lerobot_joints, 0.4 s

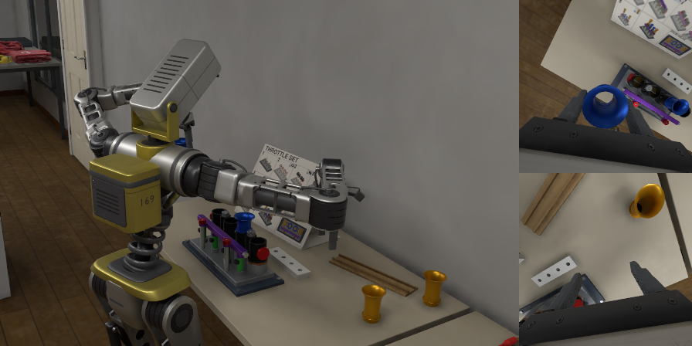R joints 74 83 -74 118 -92 90 73, 354 -365 203, 1 0 -100, -61 -79 -1, 86. L joints 121 65 -97 120 -77 95 54, 383 260 351, 18 -1 -98, -2 -100 0, 65. Torso joints 468. Base. Camera -974 -1186 931, 73 59 -33, 64 -77 2
{"right_j1.pos": 73.6, "right_j2.pos": 82.7, "right_j3.pos": -74.3, "right_j4.pos": 118.1, "right_j5.pos": -92.1, "right_j6.pos": 90.1, "right_j7.pos": 72.9, "right_grip.pos": 78, "left_j1.pos": 120.7, "left_j2.pos": 65.2, "left_j3.pos": -97.1, "left_j4.pos": 120.0, "left_j5.pos": -76.6, "left_j6.pos": 95.4, "left_j7.pos": 53.7, "left_grip.pos": 59, "t1.pos": 467.5, "forward.pos": 0.0, "left.pos": 0.0, "turn_left.pos": 0.0}

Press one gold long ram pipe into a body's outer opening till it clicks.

{"right_j1.pos": 68.8, "right_j2.pos": 89.3, "right_j3.pos": -75.3, "right_j4.pos": 104.6, "right_j5.pos": -92.1, "right_j6.pos": 83.6, "right_j7.pos": 68.6, "right_grip.pos": 78, "left_j1.pos": 120.7, "left_j2.pos": 65.2, "left_j3.pos": -97.1, "left_j4.pos": 120.0, "left_j5.pos": -76.7, "left_j6.pos": 95.5, "left_j7.pos": 53.7, "left_grip.pos": 51, "t1.pos": 467.5, "forward.pos": 0.0, "left.pos": 0.0, "turn_left.pos": 0.0}
